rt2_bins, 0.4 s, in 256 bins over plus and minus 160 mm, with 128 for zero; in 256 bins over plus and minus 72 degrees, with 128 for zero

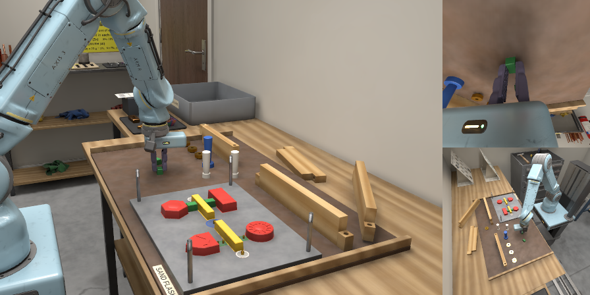R 453 209 30, 0 0 -100, -98 20 0, 14. Base. Camera 162 -840 445, 39 86 -32, 91 -41 1

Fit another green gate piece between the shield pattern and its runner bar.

0 128 125 135 128 128 128 255 128 128 128
